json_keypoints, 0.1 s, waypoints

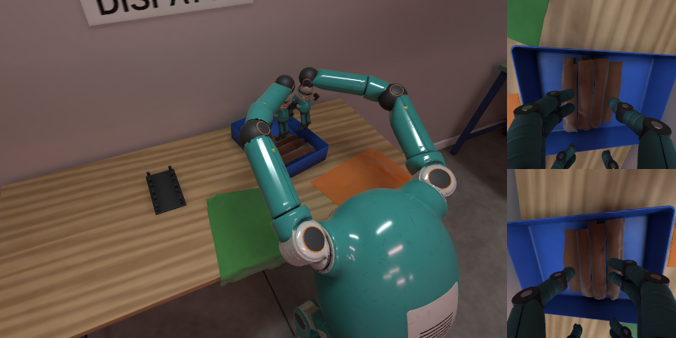R 627 -99 159, 16 1 -99, -98 -12 -16, 48, tips 0 -33 145, 12 32 147, -12 32 147. L 610 14 163, 15 2 -99, 98 13 15, 48, tips 0 33 145, 12 -32 147, -12 -32 147. Base. Camera -237 540 977, 62 -31 -72, -44 -90 1
{"right": {"points": [608.3, -100.3, 277.8, 660.7, -95.0, 164.7, 593.8, -103.4, 153.9], "thumb": [0.0, -33.1, 145.5], "index": [11.5, 32.5, 146.7], "middle": [-11.5, 32.1, 146.9]}, "left": {"points": [592.4, 11.6, 281.4, 643.8, 18.3, 167.9, 576.8, 9.2, 157.6], "thumb": [0.0, 33.3, 145.4], "index": [11.5, -32.3, 146.6], "middle": [-11.5, -32.0, 146.7]}, "base": [0.0, 0.0, 0.000]}

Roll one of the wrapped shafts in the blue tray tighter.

{"right": {"points": [629.3, -104.3, 264.0, 683.6, -98.5, 151.8, 616.0, -106.9, 139.9], "thumb": [0.0, -33.6, 145.3], "index": [11.5, 32.8, 146.6], "middle": [-11.5, 32.2, 146.8]}, "left": {"points": [616.3, 3.6, 267.2, 669.7, 9.9, 154.5, 602.4, 0.7, 143.2], "thumb": [0.0, 33.6, 144.9], "index": [11.5, -32.0, 146.4], "middle": [-11.5, -32.6, 146.5]}, "base": [0.3, -0.3, 0.000]}
